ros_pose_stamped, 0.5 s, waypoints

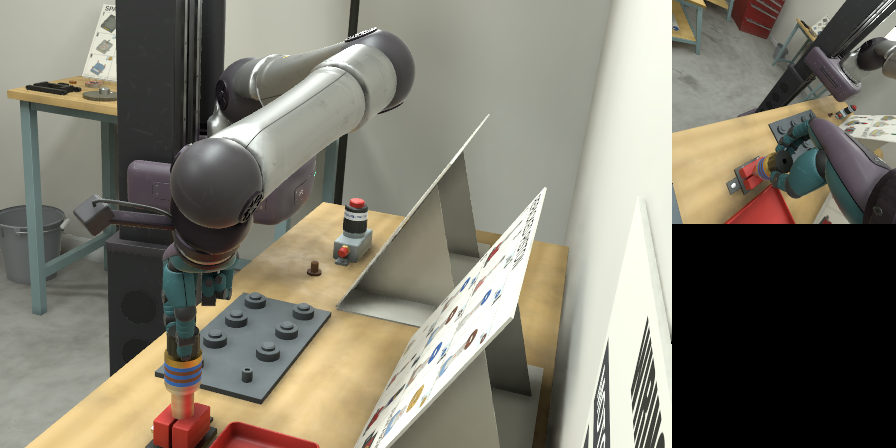R 117 -496 136, -1 0 -100, -40 92 0, 27, tips 15 24 124, 24 65 126, 5 66 125, -10 42 56, -22 42 51. Base. Camera 354 -1195 536, -11 93 -34, 99 15 8
pose: {position: {x: 0.1171, y: -0.4964, z: 0.1361}, orientation: {x: 0.206, y: -0.979, z: -0.002, w: 0.004}}
gripper: {position: 0.0269}
thumb: {thumb_x: 0.0147, thumb_y: 0.0235, thumb_z: 0.1245}
index: {index_x: 0.0239, index_y: 0.0646, index_z: 0.1260}
middle: {middle_x: 0.0054, middle_y: 0.0662, middle_z: 0.1254}
ring: {ring_x: -0.0105, ring_y: 0.0422, ring_z: 0.0559}
little: {little_x: -0.0219, little_y: 0.0415, little_z: 0.0513}
base: {forward: 0.0000, left: 0.0000, turn_left: 0.000}

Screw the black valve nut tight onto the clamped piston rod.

pose: {position: {x: 0.1162, y: -0.4965, z: 0.1375}, orientation: {x: 0.421, y: -0.907, z: 0.000, w: -0.001}}
gripper: {position: 0.0340}
thumb: {thumb_x: 0.0148, thumb_y: 0.0185, thumb_z: 0.1245}
index: {index_x: 0.0239, index_y: 0.0694, index_z: 0.1259}
middle: {middle_x: 0.0054, middle_y: 0.0705, middle_z: 0.1253}
ring: {ring_x: -0.0104, ring_y: 0.0415, ring_z: 0.0560}
little: {little_x: -0.0212, little_y: 0.0407, little_z: 0.0521}
